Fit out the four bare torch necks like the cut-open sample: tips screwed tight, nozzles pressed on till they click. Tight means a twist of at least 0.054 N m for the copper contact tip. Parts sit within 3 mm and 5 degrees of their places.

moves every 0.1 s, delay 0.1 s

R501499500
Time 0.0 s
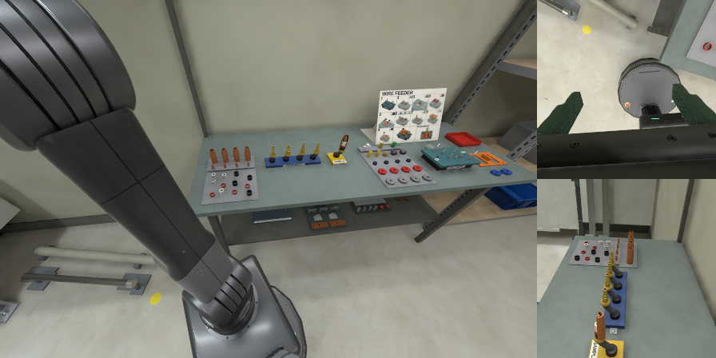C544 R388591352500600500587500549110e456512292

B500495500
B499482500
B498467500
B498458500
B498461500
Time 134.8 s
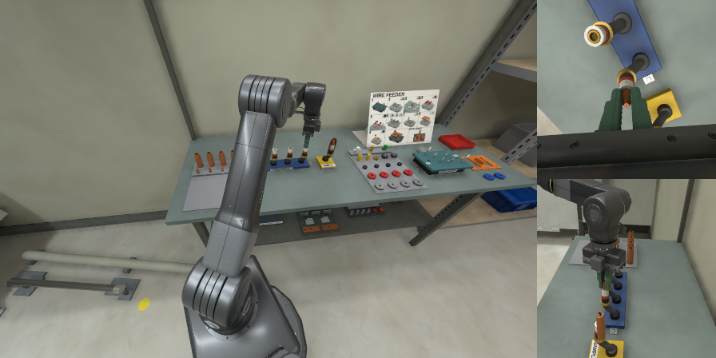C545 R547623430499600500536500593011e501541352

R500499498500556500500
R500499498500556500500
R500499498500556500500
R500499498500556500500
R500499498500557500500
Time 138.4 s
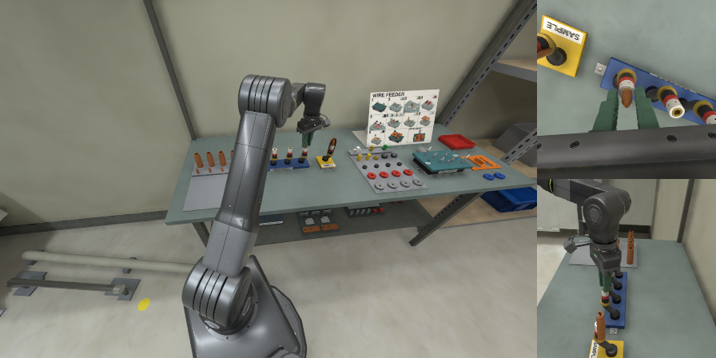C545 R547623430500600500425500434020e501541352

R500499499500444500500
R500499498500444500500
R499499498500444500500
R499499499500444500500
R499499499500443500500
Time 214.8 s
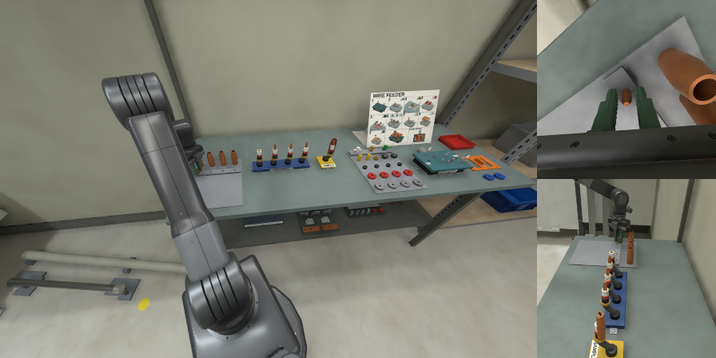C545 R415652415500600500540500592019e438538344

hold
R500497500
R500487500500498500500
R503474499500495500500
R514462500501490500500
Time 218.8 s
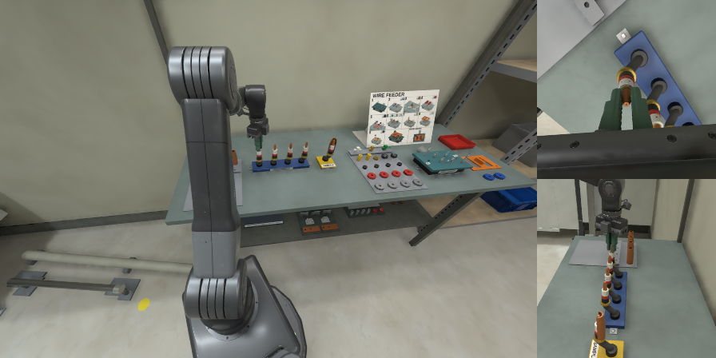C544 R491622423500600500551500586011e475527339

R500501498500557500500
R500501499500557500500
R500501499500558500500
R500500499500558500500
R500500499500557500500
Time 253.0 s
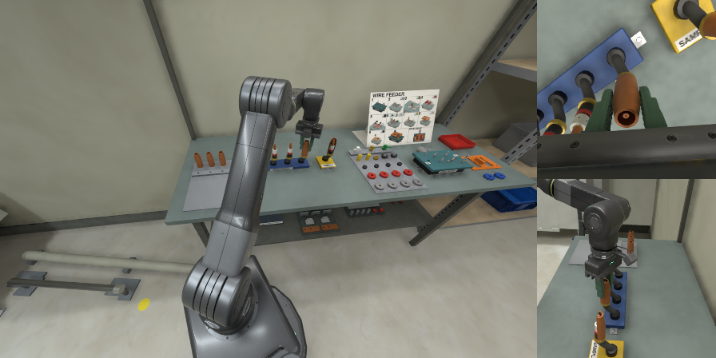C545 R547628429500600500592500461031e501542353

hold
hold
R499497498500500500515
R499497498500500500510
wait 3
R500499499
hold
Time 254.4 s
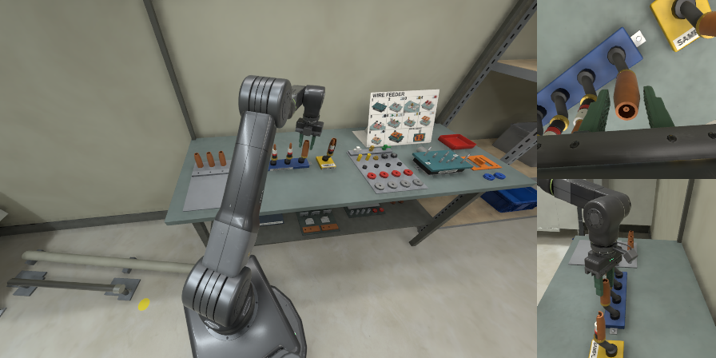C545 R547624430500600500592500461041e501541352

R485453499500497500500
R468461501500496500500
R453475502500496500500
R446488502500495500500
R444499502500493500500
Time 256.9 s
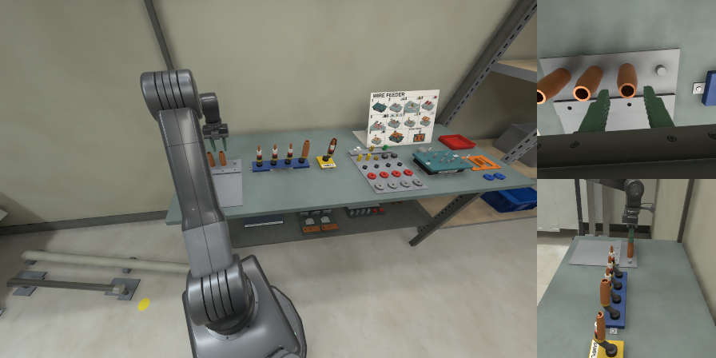C545 R442634435500600500599500515041e452538350

hold
R500500499
R500509499
R500518499
R500524499
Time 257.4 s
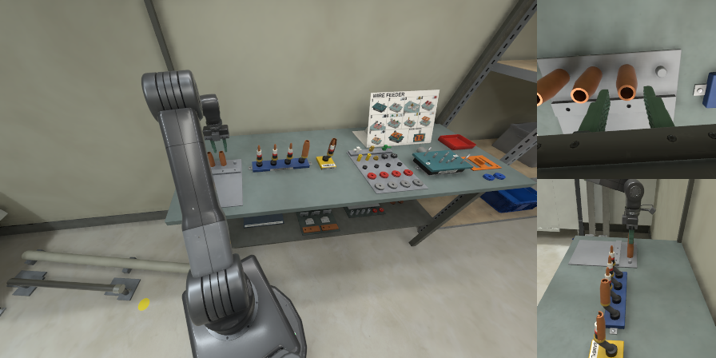C545 R442637435500600500599500515041e452539351

R500524499
R500521499
R500515499
R500507499
hold
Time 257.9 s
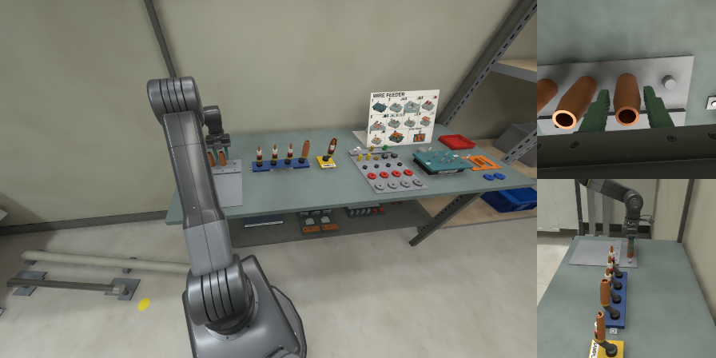C545 R442647435500600500599500515041e451543355

R500500499
hold
hold
hold
R500499499500500500460
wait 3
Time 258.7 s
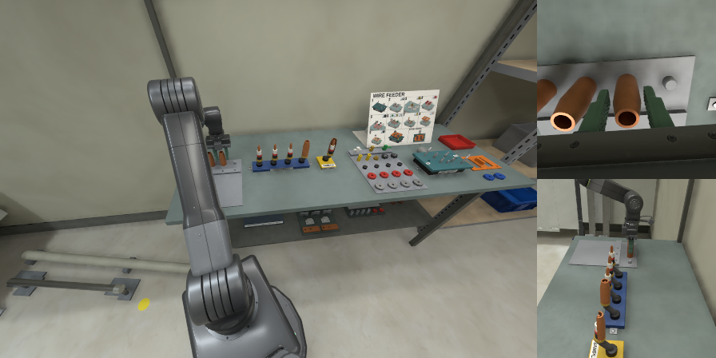C545 R442648435500600500599500515041e451543355

hold
hold
R500492499
R500481499
R503466498500501500500
R507454498500503500500
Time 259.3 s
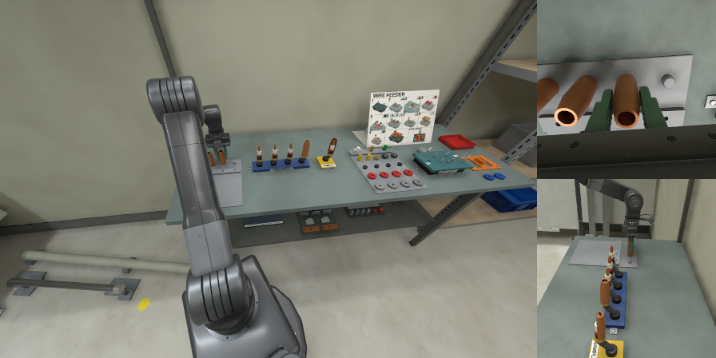C545 R442645435500600500599500515031e451542354

R514450498500504500500
R523452497500504500500
R532458496500504500500
R538463495500506500500
R542468495500507500500
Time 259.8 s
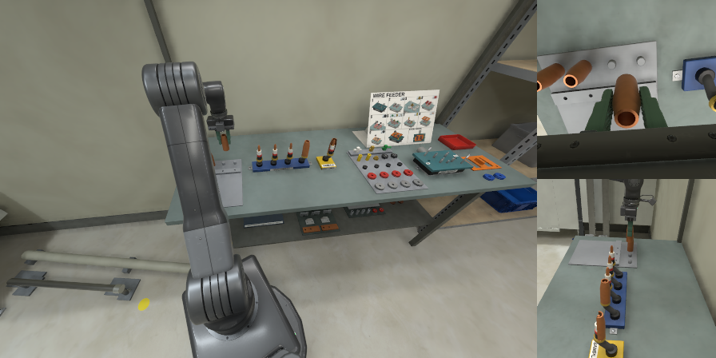C545 R452621434500600500600500509031e458533346

R546473495500507500500
R549478494500507500500
R550482494500507499500
R551485494500507499500
R552488494500508500500
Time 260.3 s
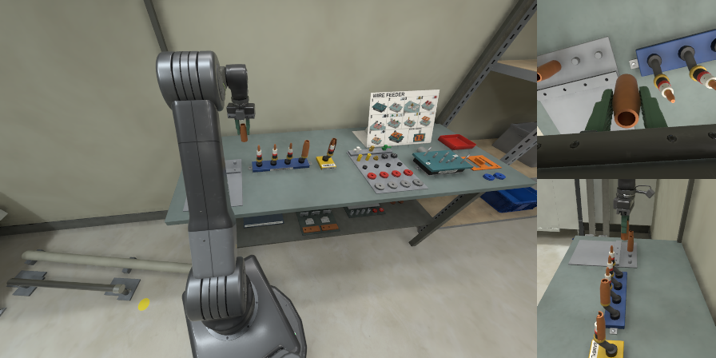C545 R477608432500600500600500496031e469529342

R552490494500508500500
R552492494500507499500
R552495494500507499500
R553498493500507500500
R551500493500507500500
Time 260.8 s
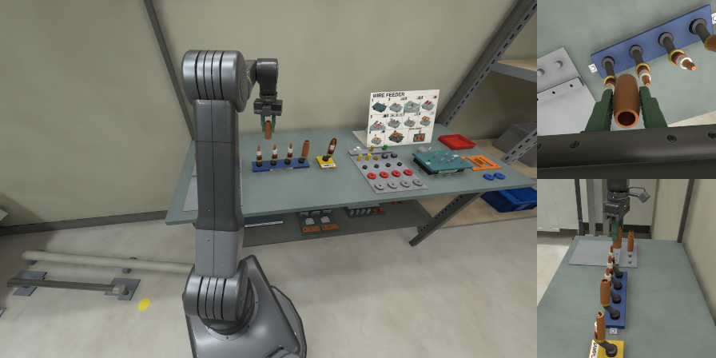C545 R505604430500600500598500482031e480529342

R547503494500505500500
R537505495500504499500
R525507496500504499500
R513505497
R505502498500501500500
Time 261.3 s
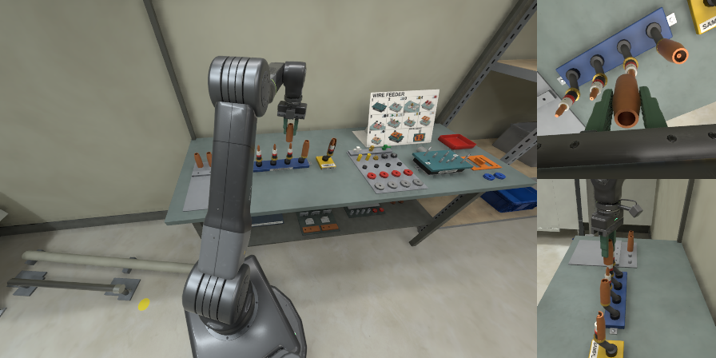C545 R527606427500600500596500472031e489531344

R500499499
hold
hold
R499506499
R500514499
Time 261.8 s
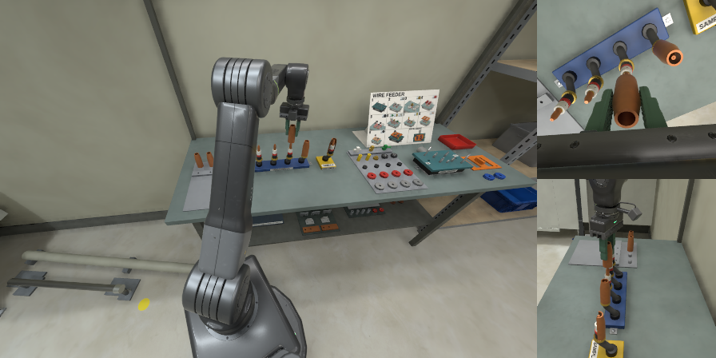C545 R528607428500600499596500471031e490532345

R500520499
R500522498
R499522498
R499521498
R499518499
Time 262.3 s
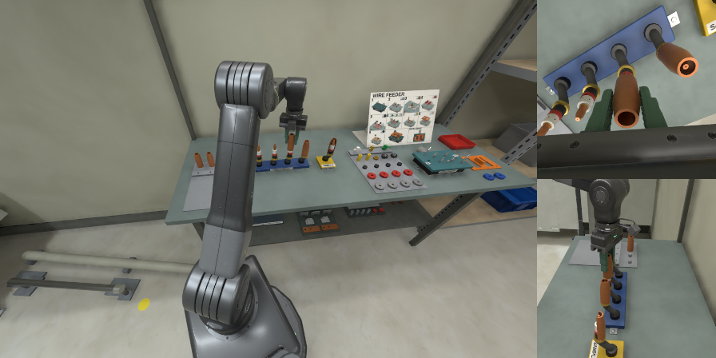C545 R528619427500600499596500471031e491533347

R500515499
R500513499
R500512498
R499511498
R499511498
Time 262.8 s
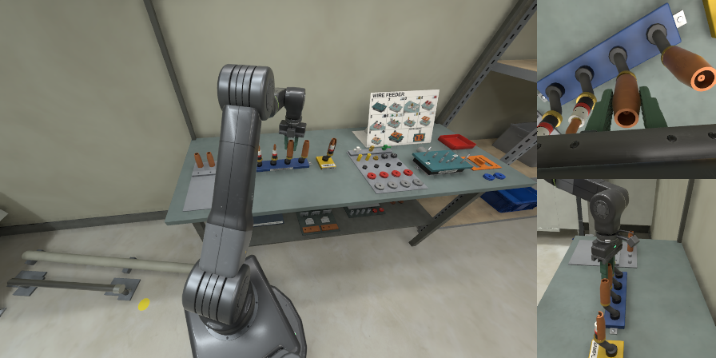C545 R528627428500600500596500472031e491535349

R499511499500500500500
R499511499
R499505499
R499501499
R499499499
R499497499
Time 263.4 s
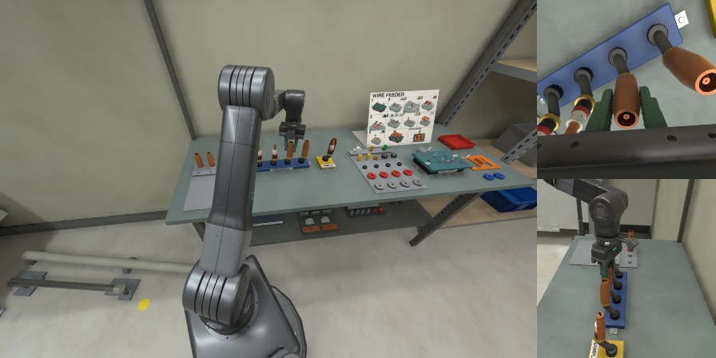C544 R528628428500600500596500472031e492536350

R499496498
hold
hold
R499497498500500500514
R499497498500500500510
hold
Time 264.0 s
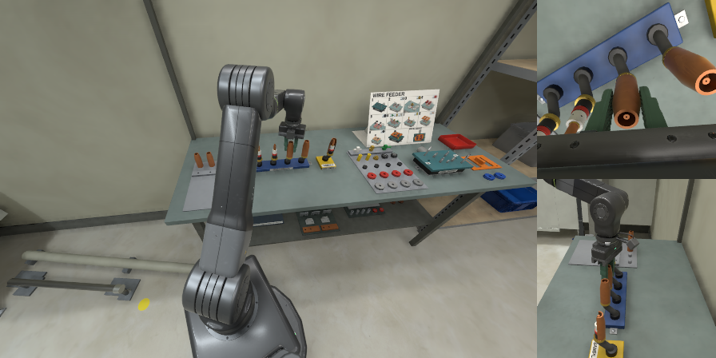C545 R528628427500600500596500472031e491535349

R500497499
R500492499
R500481499
R499467498
R499458499
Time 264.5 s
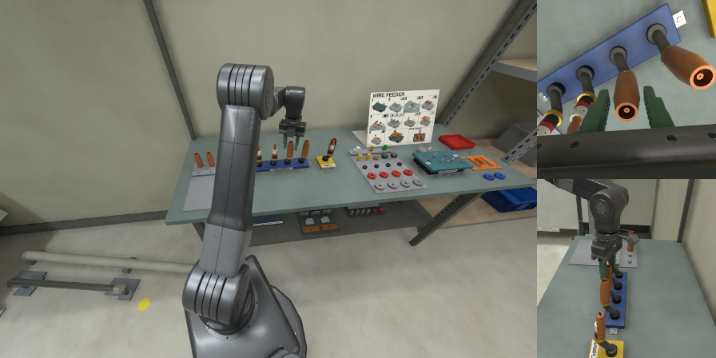C545 R528624427500600500596500472041e491535348

R491461499500499500500
R476471500500497500500
R461483501500496500500
R451494502500495500500
R446502502500494500500
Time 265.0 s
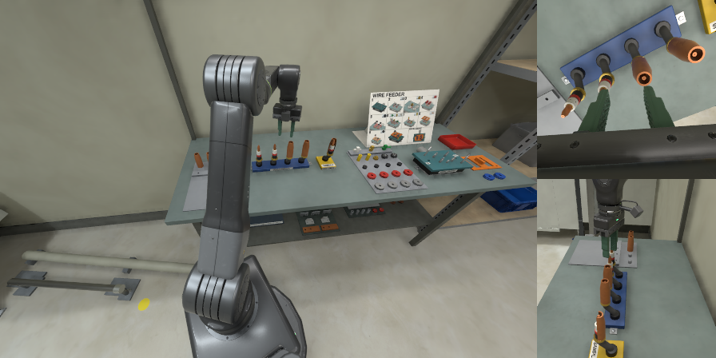C545 R519608428500600500597500475041e486530343

R445506502500492500500
R445508502500491501500
R445510502500491501500
R446511502500491500500
R446513501500491500500
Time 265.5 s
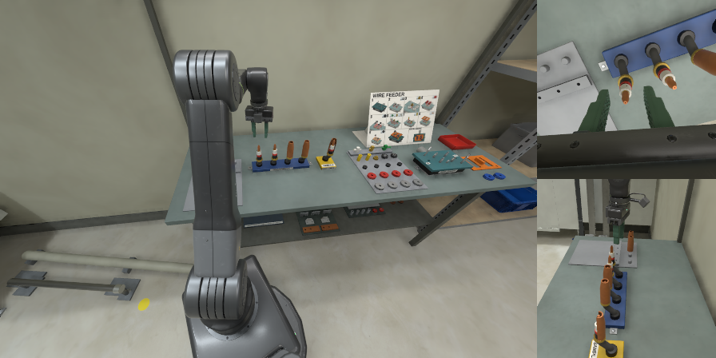C545 R490611430500600500599500489041e474528342

R446513502500492501500
R446514502501492501500
R447515502501491500500
R447516501500491500500
R447517502500491500500
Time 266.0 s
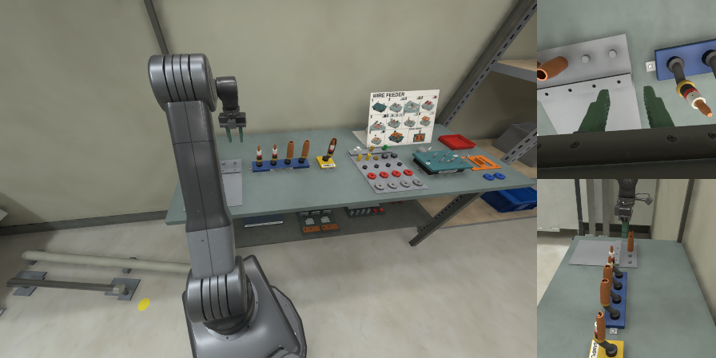C545 R461619431500600500600500505041e462530343

R448518502500491501500
R450519502500492501500
R454519502500494500500
R463518501500495500500
R475514500501496501500
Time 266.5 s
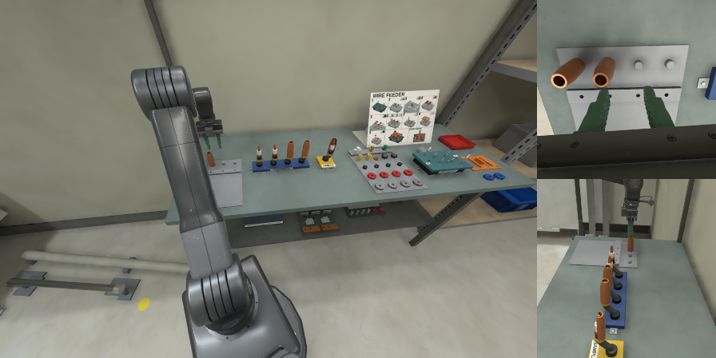C545 R435629433501600499598500520041e449537348

R487509500501497501500
hold
R500500499
hold
hold
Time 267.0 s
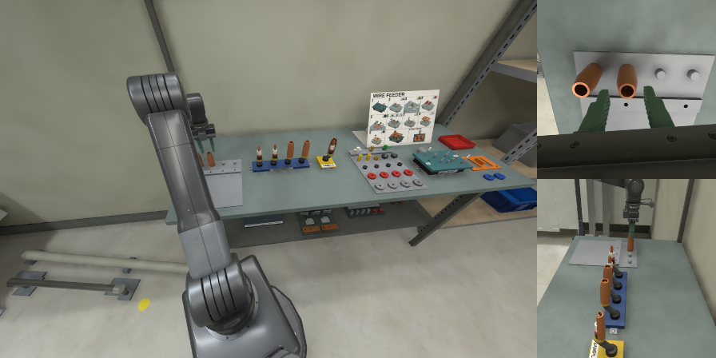C545 R428634433500600500597500524041e445539349

hold
hold
R501499500
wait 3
R500509499
R501519500
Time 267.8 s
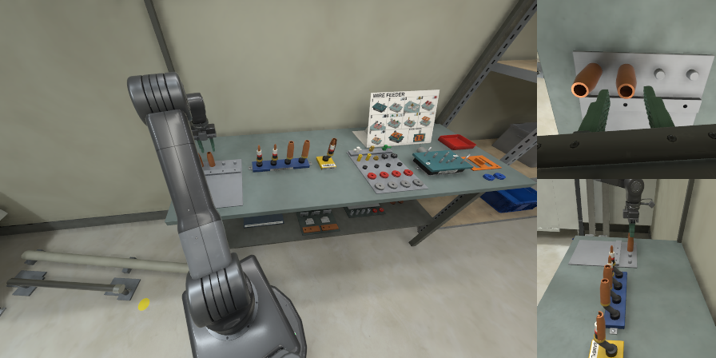C545 R428634433500600500597500524041e446539349

R501525500
R500525499
R500521499
R500516499
R500508499
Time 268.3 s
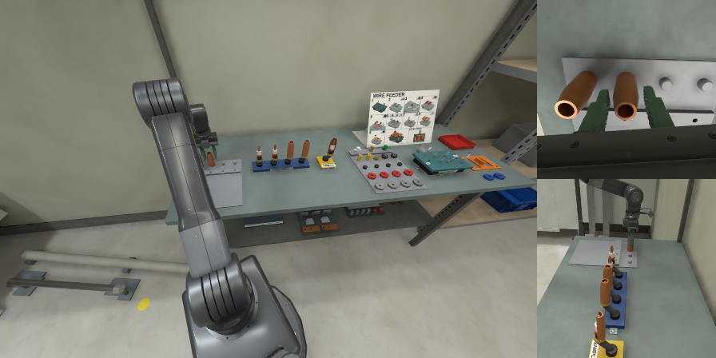C545 R428646434500600500597500524041e444543353

hold
hold
hold
R501499499500500500460
hold
hold
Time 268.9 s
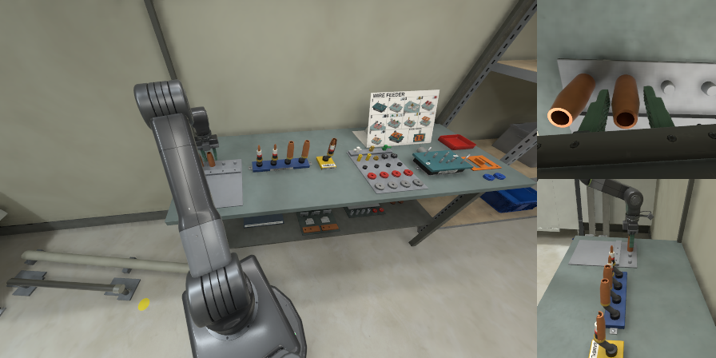C545 R428648434500600500597500524041e444544354

hold
hold
hold
hold
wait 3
R500492499
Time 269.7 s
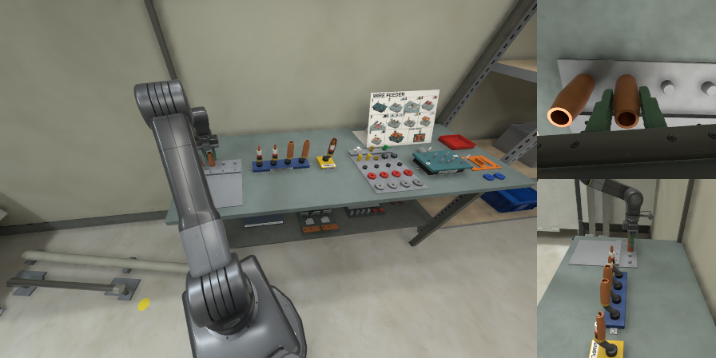C545 R428648434500600500597500524031e444544354

R500480499
R504465499
R511454498500502500500
R522452497500503500500
R533457495500504500500
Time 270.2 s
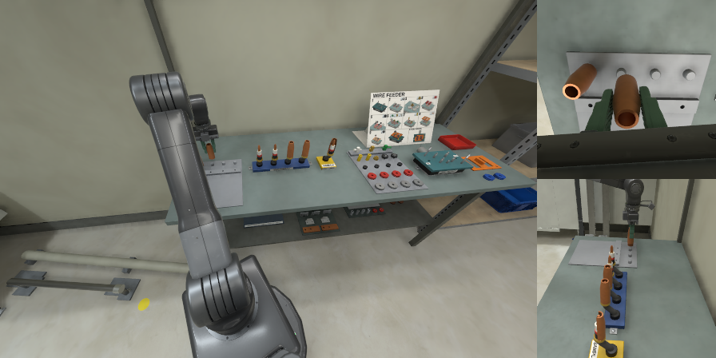C545 R431632433500600500597500522031e447539350

R542464494500505500500
R547468494500507500500
R549472494499508500500
R550476494499508499500
R551479494500508499500
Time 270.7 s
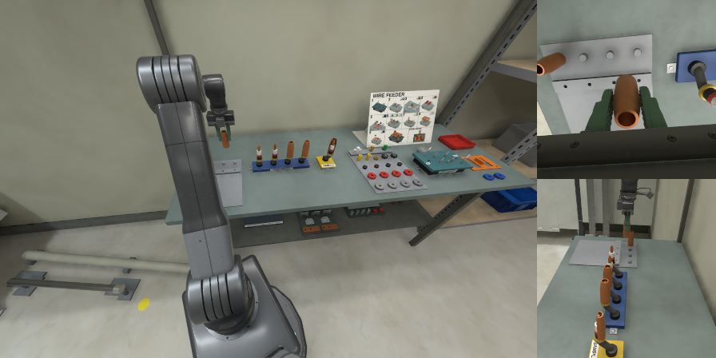C545 R454615431499600500599501511031e458530343

R552481493500508500500
R553482492500508500500
R554484493500508499500
R554486493500508499500
R554489493500508500500
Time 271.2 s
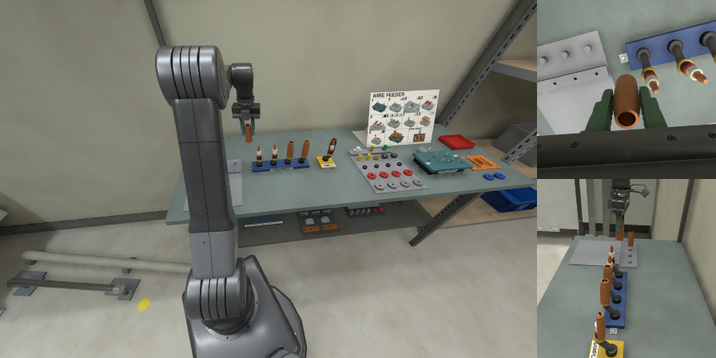C545 R483606428500600500600500496031e470526339

R553493493500507500500
R550498494500506499500
R540503495500505499500
R525507496500504500500
R512507496500503500500
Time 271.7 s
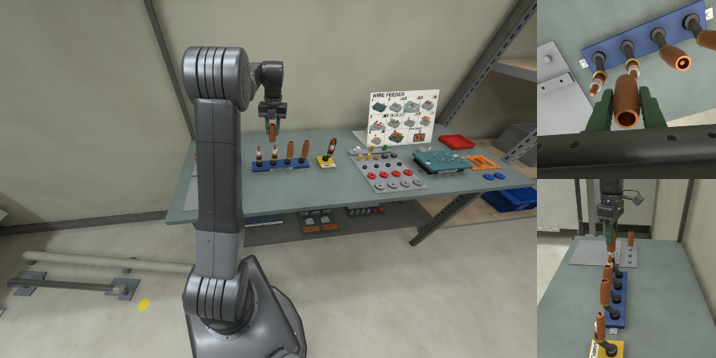C545 R508605426500600500599500485031e481527339

hold
hold
hold
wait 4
R499506499
R499514499
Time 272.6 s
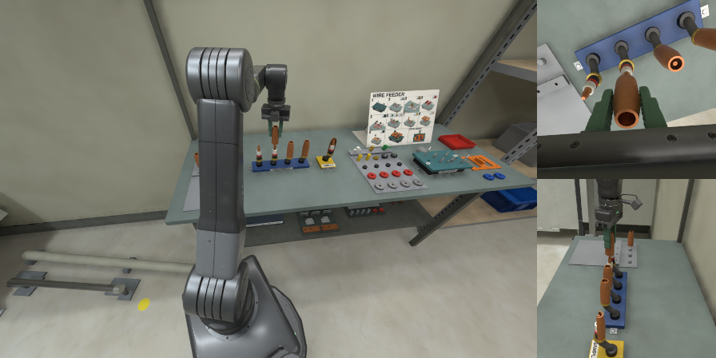C545 R510607425500600500599500483031e482527339

R499520499
R500522499
R500522498
R500521498
R500518499
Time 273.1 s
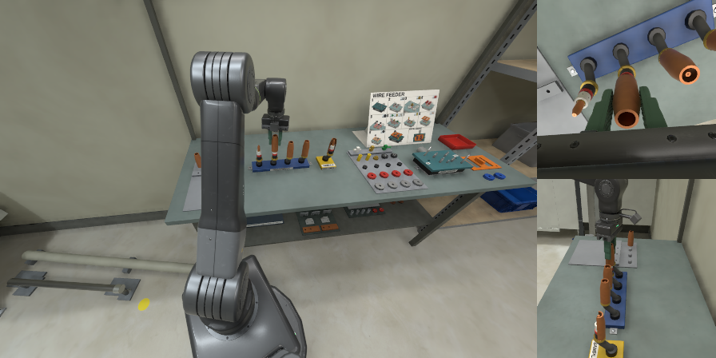C545 R510619425500600499599500483031e482529342

R499516499
R499513498
R499511498
R500511498
R500511498
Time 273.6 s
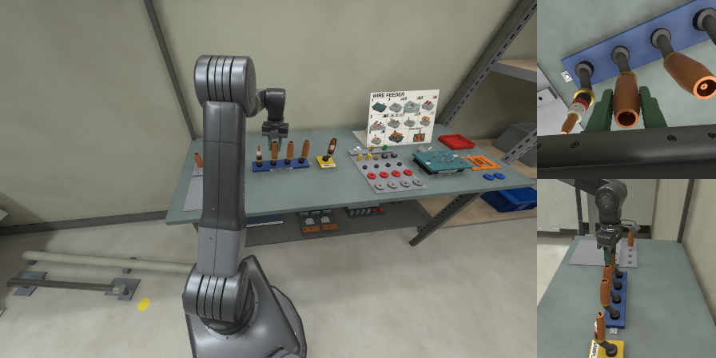C544 R510627425500600500599500483031e483531345

R500511498500500500500
R500511499
R500505499
R500501499
R500498499
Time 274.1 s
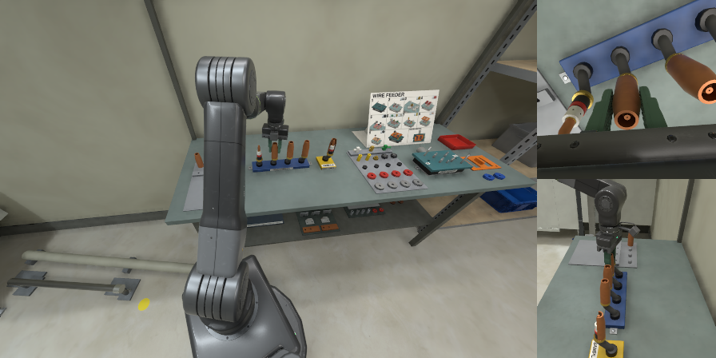C544 R510628426500600500599500483031e483531346

R500496499
hold
hold
R500496499500500499514
R500496499500500499510
hold
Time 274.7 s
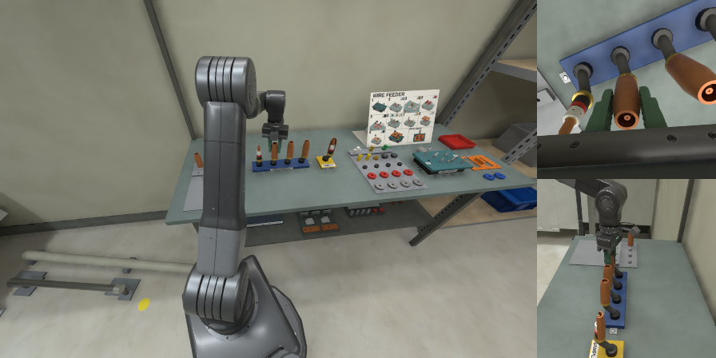C545 R510628425500600499599500483031e483531345

hold
hold
hold
R499494498
R499482498
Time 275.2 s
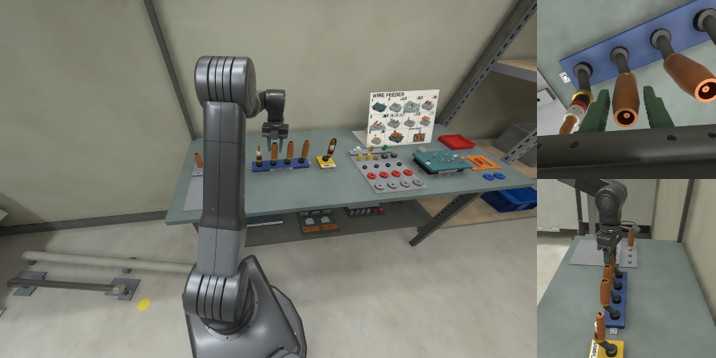C545 R510627426500600500599500483041e483531345

R500469498
R500462499
R493465499500499500500
R482475500500498501500
R468487501500496500500
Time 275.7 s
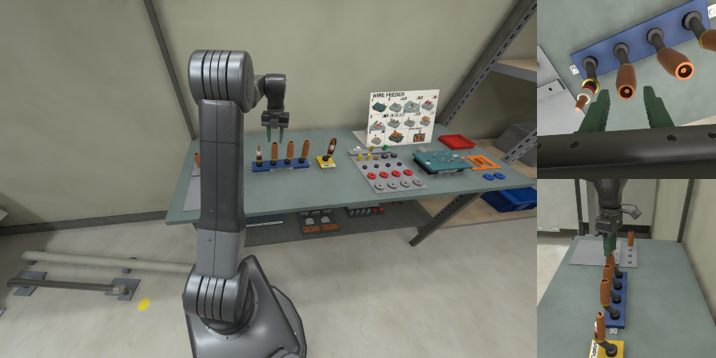C545 R509613425500600500599500483041e481528341

R455497502500496500500
R447503502500495500500
R446506502500493500500
R446508502500491500500
R447509502500491501500
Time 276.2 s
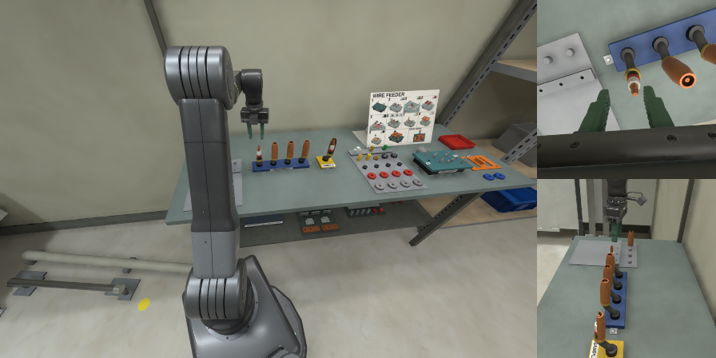C545 R486611427501600500600499493041e472527339

R447510502500491501500
R447511502501492500500
R446513502501492500500
R447513502500491501500
R448513502500491501500
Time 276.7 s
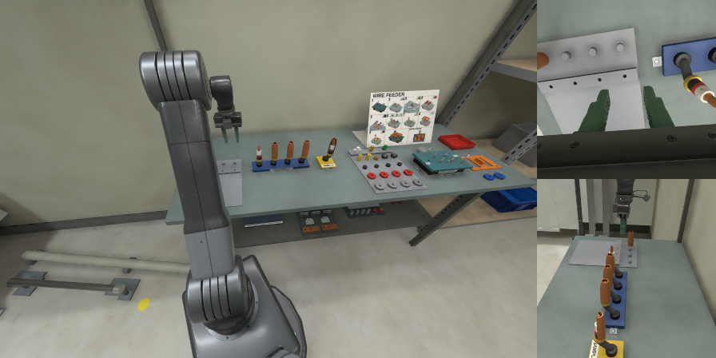C545 R457618429501600500600499509041e461529341

R448514502500491500500
R448515502500491500500
R448516503500491501500
R451516503501492501500
R455517502501494500500
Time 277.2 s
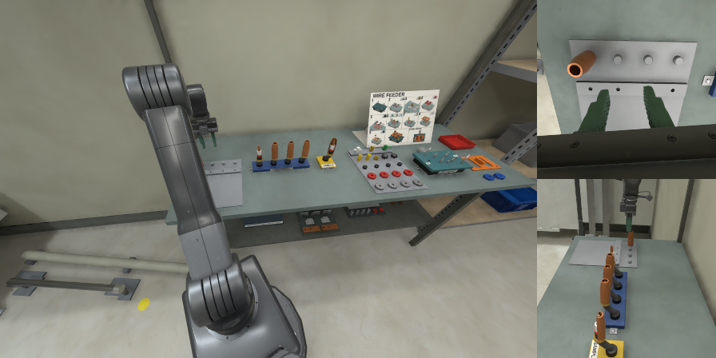C545 R430626430500600499597500525041e447535345

R464516501500496500500
R476513500500496501500
R488509500500496501500
hold
hold
